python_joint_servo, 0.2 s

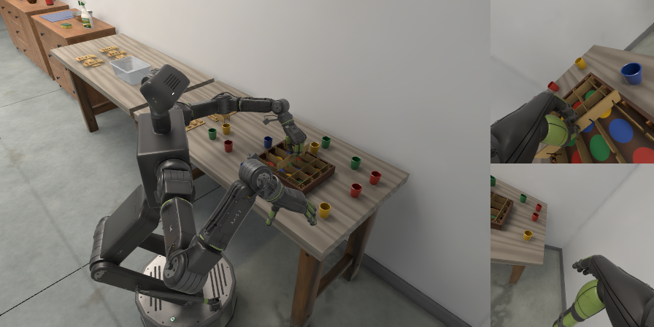R joints -16 86 61 115 91 -98 22, 349 -431 292, 0 0 -100, 100 0 0, 96, tips 15 -12 123, 21 106 124, 4 106 125, -13 107 122, -28 104 102. L joints 74 38 -67 83 92 -63 -28, 567 113 93, 6 -5 -100, -41 91 -7, 0, tips 16 -40 124, 24 -53 125, 8 -52 125, -10 -43 56, -22 -41 51. Torso joints 337. Base. Camera 88 -1054 1012, 17 77 -62, 98 -22 0
right.servo_j([-0.275, 1.504, 1.058, 2.015, 1.594, -1.711, 0.390])
right.gripper.move(0.096)
right.move_thumb(0.015, -0.012, 0.123)
right.move_index(0.021, 0.106, 0.124)
right.move_middle(0.004, 0.106, 0.125)
right.move_ring(-0.013, 0.107, 0.122)
right.move_little(-0.028, 0.104, 0.102)
left.servo_j([1.290, 0.658, -1.165, 1.441, 1.602, -1.103, -0.480])
left.gripper.move(0.000)
left.move_thumb(0.016, -0.040, 0.124)
left.move_index(0.024, -0.053, 0.125)
left.move_middle(0.008, -0.052, 0.125)
left.move_ring(-0.010, -0.043, 0.056)
left.move_little(-0.022, -0.041, 0.051)
torso.move(0.337)
base.move(0.000, 0.000, 0.000)

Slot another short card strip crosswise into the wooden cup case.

left.servo_j([1.272, 0.656, -1.169, 1.439, 1.593, -1.087, -0.488])
left.move_thumb(0.017, -0.054, 0.119)
left.move_index(0.022, -0.046, 0.123)
left.move_middle(0.006, -0.042, 0.119)
left.move_little(-0.021, -0.041, 0.052)
